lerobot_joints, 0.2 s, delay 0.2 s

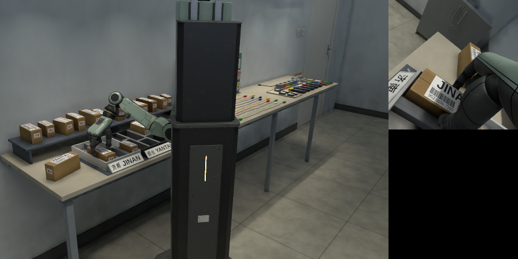R joints -58 10 105 36 -100 -63, 215 447 -12, 0 1 -100, -66 75 1, 35, tips 20 19 148, 19 92 150, 8 54 75, -14 52 68. Torso joints 673. Base. Camera -1389 237 666, 93 -14 -34, -14 -99 3
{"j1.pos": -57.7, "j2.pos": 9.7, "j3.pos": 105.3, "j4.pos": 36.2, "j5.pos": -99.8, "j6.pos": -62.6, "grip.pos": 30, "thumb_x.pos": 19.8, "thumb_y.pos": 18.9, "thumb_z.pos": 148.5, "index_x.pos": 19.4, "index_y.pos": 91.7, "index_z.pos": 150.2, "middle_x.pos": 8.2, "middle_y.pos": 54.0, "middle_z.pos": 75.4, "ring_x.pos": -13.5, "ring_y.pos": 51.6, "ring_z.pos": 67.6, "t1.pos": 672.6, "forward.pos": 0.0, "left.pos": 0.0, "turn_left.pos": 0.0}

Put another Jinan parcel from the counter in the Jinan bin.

{"j1.pos": -57.8, "j2.pos": 11.0, "j3.pos": 106.6, "j4.pos": 36.5, "j5.pos": -101.8, "j6.pos": -60.9, "grip.pos": 33, "thumb_x.pos": 19.8, "thumb_y.pos": 17.1, "thumb_z.pos": 148.6, "index_x.pos": 19.3, "index_y.pos": 93.5, "index_z.pos": 150.3, "middle_x.pos": 8.2, "middle_y.pos": 53.2, "middle_z.pos": 76.0, "ring_x.pos": -13.5, "ring_y.pos": 50.8, "ring_z.pos": 68.1, "t1.pos": 672.6, "forward.pos": -0.3, "left.pos": 0.0, "turn_left.pos": 0.0}
